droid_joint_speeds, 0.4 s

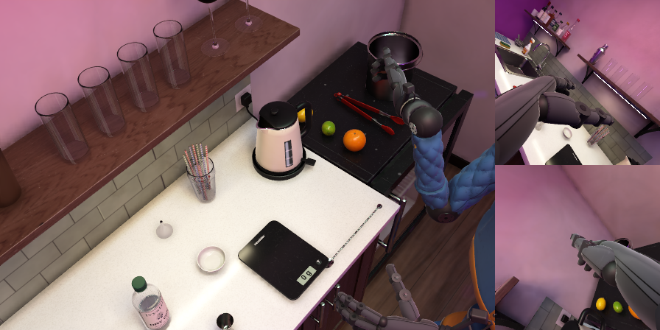R joints 24 -2 11 144 117 87 -88, 374 -487 431, 81 -56 -19, -57 -82 1, 0, tips 67 95 79, 27 81 105, 6 85 111, -16 79 105. L joints 14 11 -10 138 31 -60 76, 458 77 387, 32 -94 -15, -95 -30 -11, 87, tips 60 -17 121, 31 -120 116, 6 -121 122, -19 -115 119. Torso joints 522. Camera 661 501 1311, 3 -63 -77, -100 4 -7

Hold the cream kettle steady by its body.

[0.00, 0.00, 0.00, 0.00, 0.00, 0.00, 0.00, 1.00, 0.000, 0.000, 0.000, 0.000, 0.000, 0.000, 0.000, 0.000, 0.000, 0.000, 0.000, 0.000, 0.00, 0.00, 0.00, 0.00, 0.00, 0.00, 0.00, 0.70, -0.033, -0.124, -0.078, 0.002, -0.027, -0.025, 0.000, -0.044, -0.031, -0.004, -0.044, -0.034, 0.000]
